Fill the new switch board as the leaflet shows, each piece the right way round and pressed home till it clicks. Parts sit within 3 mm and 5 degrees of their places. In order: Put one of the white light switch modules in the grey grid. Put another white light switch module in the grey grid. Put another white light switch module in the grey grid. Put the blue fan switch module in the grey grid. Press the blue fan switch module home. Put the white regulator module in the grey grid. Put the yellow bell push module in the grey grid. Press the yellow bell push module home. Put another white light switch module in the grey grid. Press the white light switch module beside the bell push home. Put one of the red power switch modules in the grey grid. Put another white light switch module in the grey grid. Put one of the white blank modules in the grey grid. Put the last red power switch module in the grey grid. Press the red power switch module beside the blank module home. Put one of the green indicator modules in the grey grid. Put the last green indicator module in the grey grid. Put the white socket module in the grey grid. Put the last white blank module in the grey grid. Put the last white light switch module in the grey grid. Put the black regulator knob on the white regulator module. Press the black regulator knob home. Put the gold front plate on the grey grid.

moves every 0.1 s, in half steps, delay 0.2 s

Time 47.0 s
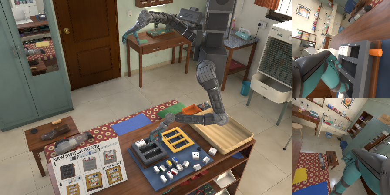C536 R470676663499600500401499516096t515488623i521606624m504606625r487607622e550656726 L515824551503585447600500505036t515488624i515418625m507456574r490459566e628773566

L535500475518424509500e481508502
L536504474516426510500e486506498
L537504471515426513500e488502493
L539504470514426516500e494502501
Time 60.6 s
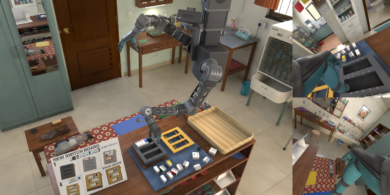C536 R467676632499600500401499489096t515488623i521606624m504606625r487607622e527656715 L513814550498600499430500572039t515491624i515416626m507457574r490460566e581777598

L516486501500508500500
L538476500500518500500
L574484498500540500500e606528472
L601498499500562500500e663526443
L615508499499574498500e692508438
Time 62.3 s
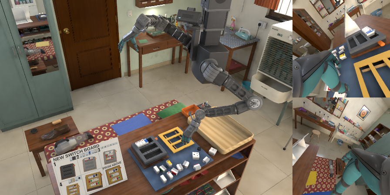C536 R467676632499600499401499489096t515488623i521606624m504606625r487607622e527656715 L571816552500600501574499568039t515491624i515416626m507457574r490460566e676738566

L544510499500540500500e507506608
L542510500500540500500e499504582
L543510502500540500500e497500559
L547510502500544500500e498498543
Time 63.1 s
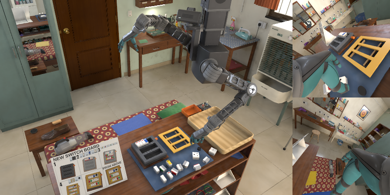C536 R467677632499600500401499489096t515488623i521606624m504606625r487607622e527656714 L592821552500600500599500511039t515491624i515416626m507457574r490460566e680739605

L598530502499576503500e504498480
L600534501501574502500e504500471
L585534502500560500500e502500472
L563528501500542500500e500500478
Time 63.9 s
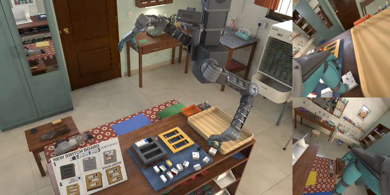C536 R467676632499600500401499489096t515488623i521606624m504606625r487607622e527656715 L622831553499600500579500439039t515491624i515416626m507457574r490460566e681738599

hold
hold
hold
L500524496499500498500
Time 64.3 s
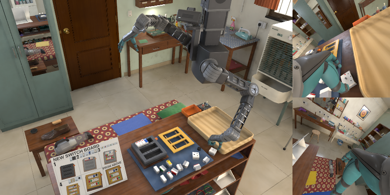C536 R467676632499600500401499489096t515488623i521606624m504606625r487607622e527656715 L623832553500600500579500439039t515491624i515416626m507457574r490460566e681738598

L501546493498498496500
L501546493
L501530497
L500516500
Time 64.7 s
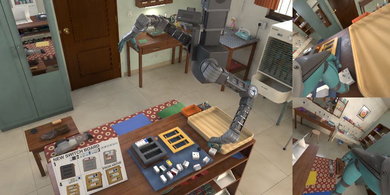C536 R467676632499600500401499489096t515488623i521606624m504606625r487607622e527656715 L623838552502600500579499439039t515491624i515416626m507457574r490460566e680741597

hold
hold
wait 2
Lt500488500i500511500
hold
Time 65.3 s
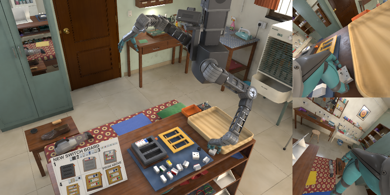C536 R467676632499600500401499489096t515488623i521606624m504606625r487607622e527656715 L623841552502600499579498439039t515491624i515416626m507457574r490460566e679743596

Lt500489500i500512500
Lt500498500i500502500
Lt501496499i501508498m500500499r500500499
Lt501488497i502516496m500500497r500500497
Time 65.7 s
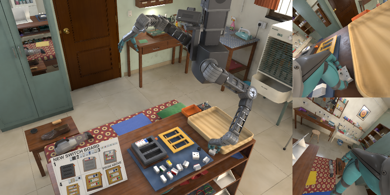C536 R467676632499600500401499489096t515488623i521606624m504606625r487607622e527656715 L623840552502600499579498439026t515482625i515425626m507457574r490460566e679743596

Lt501481496i502520495
Lt501480496i502518496m500500497r500500497
L497486499t501479496i502519496m500500497r500500497
L491464500m500500497
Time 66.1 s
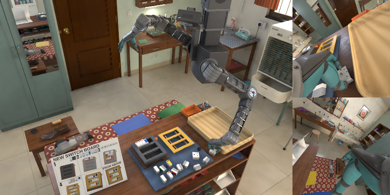C536 R467676632499600500401499489096t515488623i521606624m504606625r487607622e527656715 L623841552502600499579498439025t515482624i515427625m507457571r490460563e679743596

L464448504500502500500m500500497r500500497
L421448511500506500500
L385454515501510502500i503520495m500500497r500499497
L371462517501512502500
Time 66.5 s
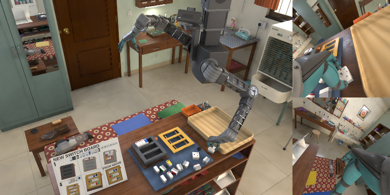C536 R467677632499600500401499489096t515488623i521606624m504606625r487607622e527656715 L615832553502600499578498438025t515481624i515427625m507457567r490460559e680741595

L369468518500512500500e464550446
L369472518500512500500m500499498r500499499e452558441
L366476517501512502500e440560433
L366478517501514502500e426560429
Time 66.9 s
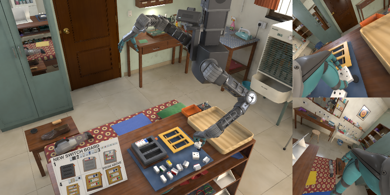C536 R467677632499600500401499489096t515488623i521606624m504606625r487607622e527656714 L591825556502600499573498432025t515481624i515427625m507456565r490459557e676747587

L365480518501514502500m500499499r500499499e413560428
L365482518501514502500e399558433
L366484517501514502500e389552439
L366486517501514502500e381544446
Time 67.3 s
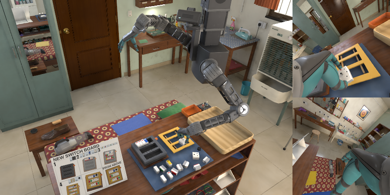C536 R467677632499600500401499489096t515488623i521606624m504606625r487607622e527656714 L559820561501600500565499424025t515481624i515427625m507455563r490457556e655763569

L365488519501514502500e374538453
L365490519501514502500e368530465
L367492519501512502500e367522477
L371496517501510502500e371512488
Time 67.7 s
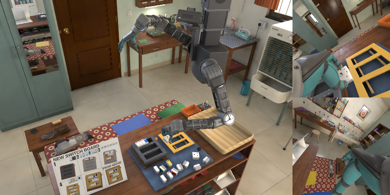C536 R467677632499600500401499489096t515488623i521606624m504606625r487607622e527656714 L531818564500600500557500418025t515481624i515427625m507455563r490457556e628771559

L390498515501508502500e388506498
L417500513
L451502510498502501500
hold
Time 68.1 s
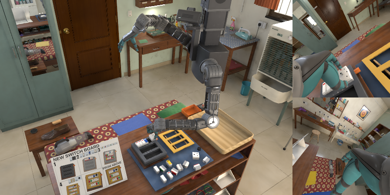C536 R466676632499600500401499489096t515488623i521606624m504606625r487607622e527656714 L507818567500600501552500414025t515481624i515427625m507455563r490457556e604773557

L496500500
hold
hold
hold
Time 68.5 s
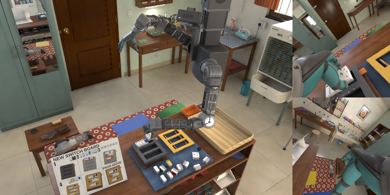C536 R467677632499600500401499489096t515488623i521606624m504606625r487607622e527656714 L505818568500600499551500414025t515481624i515427625m507455563r490457556e602773558

hold
hold
L502506508494500496500
L504514514488498493500
L502518513485498492500
